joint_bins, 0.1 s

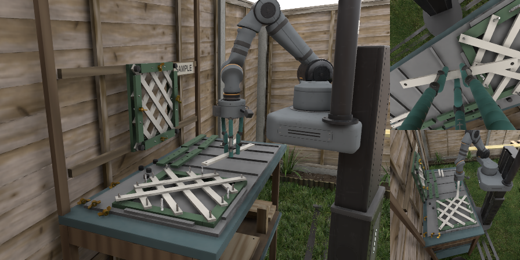R joints 72 -112 35 125 -7 24 9, 345 44 114, 0 -1 -100, -43 90 -1, 35. Torso joints 864. Base. Camera -268 1095 476, 58 -78 -22, -80 -60 -1

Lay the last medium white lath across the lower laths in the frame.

119 125 131 119 126 135 148 0 128 128 128 128
